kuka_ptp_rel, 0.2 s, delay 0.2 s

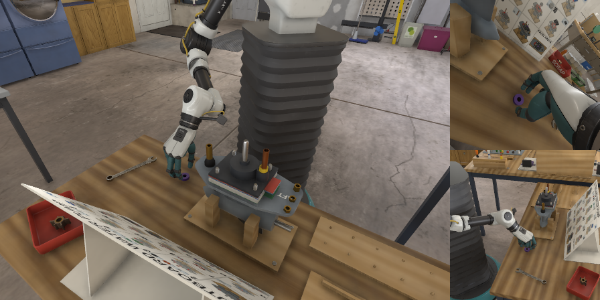R joints -26 30 100 -7 -53 67, 292 -452 33, 0 0 -100, 71 -71 0, 42, tips 15 18 125, 24 75 126, 6 75 125, -10 40 66, -21 39 59. Torso joints 450. Base. Camera 891 -458 562, -77 18 -61, 21 98 1

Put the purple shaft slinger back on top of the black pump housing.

PTP_REL {A1 0.82, A2 -1.15, A3 -2.15, A4 -0.82, A5 1.50, A6 -0.43}
GRIP(41.8)
